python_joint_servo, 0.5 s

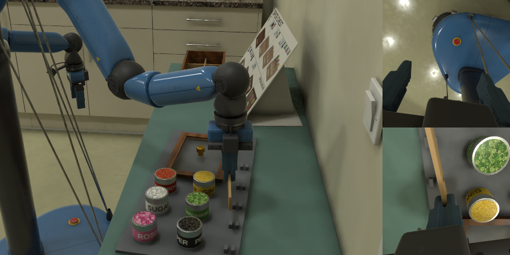R joints 63 33 78 0 -110 54, 327 -701 945, 1 -2 -100, -89 45 -2, 4. L joints 0 -44 125 0 -81 0, 165 216 773, 0 0 -100, 0 -100 0, 94. Torso joints 708. Base. Camera -123 -1515 1542, 36 81 -46, 92 -40 1
right.servo_j([1.102, 0.579, 1.362, 0.003, -1.915, 0.934])
right.gripper.move(0.004)
left.servo_j([0.004, -0.759, 2.173, 0.000, -1.414, -0.005])
left.gripper.move(0.094)
torso.move(0.708)
base.move(0.000, 0.000, 0.000)

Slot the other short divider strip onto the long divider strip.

right.servo_j([0.907, 0.293, 1.827, -0.002, -1.950, 0.927])
right.gripper.move(0.000)
